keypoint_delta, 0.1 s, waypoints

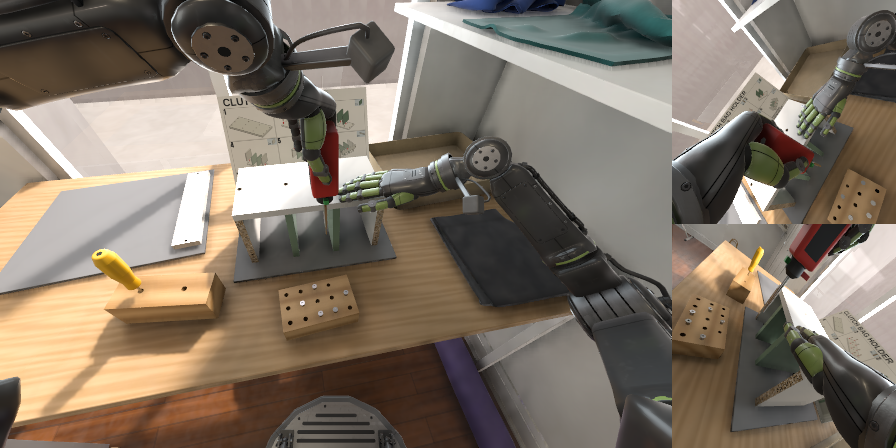R 102 390 382, -23 97 7, -95 -24 22, 31, tips 55 104 74, 27 144 97, 4 155 100, -18 145 97, -40 123 85. L -26 214 319, 2 100 2, -32 2 -95, 30, tips 35 -25 122, 18 -74 125, 4 -67 124, -12 -64 121, -27 -68 109. Base. Head 0 47. Camera 526, 0 73 68, 100 0 0

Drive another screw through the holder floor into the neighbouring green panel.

R492521503512497492541512485t500500500i499489510m502470524r500497504 L481556459500499512496500483t497472490i501519495m500507497r500501500l500500500 B500500500 E499500
